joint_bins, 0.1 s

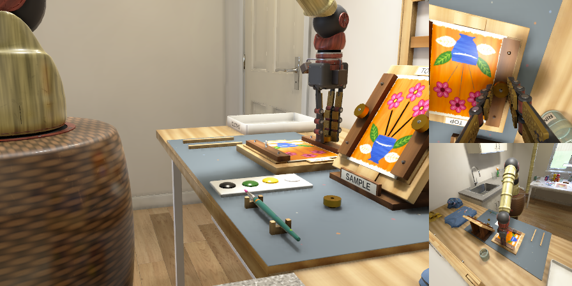R joints -3 43 22 63 0 51 94, 762 43 71, 1 1 -100, 100 -2 1, 27. Torso joints 246. Base. Camera -35 -666 270, 53 82 -21, 84 -54 -1

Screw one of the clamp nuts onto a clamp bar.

127 128 128 128 126 128 176 0 128 128 128 128
